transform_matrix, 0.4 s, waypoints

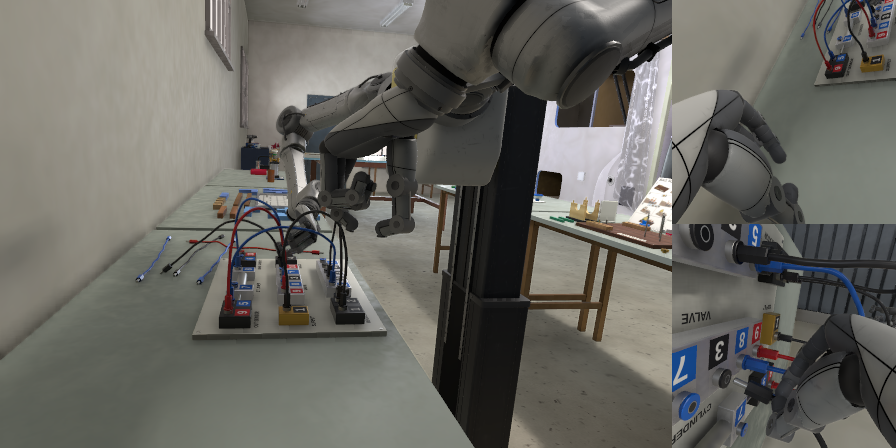R 379 -95 106, 76 39 -53, -45 89 1, 0, tips 18 42 124, 20 56 124, 7 49 68, -11 47 60. L 315 535 303, 0 0 -100, -70 71 0, 12, tips 16 -31 122, 18 -71 123, 6 -47 80, -11 -44 71. Base. Camera 419 973 400, -16 -97 -20, -99 15 5
right matrix: -0.473 -0.450 0.758 0.379 -0.230 0.893 0.387 -0.095 -0.851 0.008 -0.526 0.106; gripper: 0.000; thumb: 0.018 0.042 0.124; index: 0.020 0.056 0.124; middle: 0.007 0.049 0.068; ring: -0.011 0.047 0.060
left matrix: -0.710 -0.704 0.000 0.315 -0.704 0.710 0.002 0.535 -0.001 0.001 -1.000 0.303; gripper: 0.012; thumb: 0.016 -0.031 0.122; index: 0.018 -0.071 0.123; middle: 0.006 -0.047 0.080; ring: -0.011 -0.044 0.071
base: 0.000 0.000 0.000

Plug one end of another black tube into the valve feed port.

right matrix: -0.442 -0.450 0.776 0.377 -0.249 0.892 0.376 -0.096 -0.862 -0.027 -0.506 0.105; thumb: 0.020 0.058 0.117; index: 0.022 0.043 0.117
left matrix: -0.710 -0.704 -0.001 0.315 -0.704 0.710 0.003 0.535 -0.002 0.003 -1.000 0.303; thumb: 0.017 -0.031 0.122; middle: 0.007 -0.047 0.080; ring: -0.011 -0.043 0.071
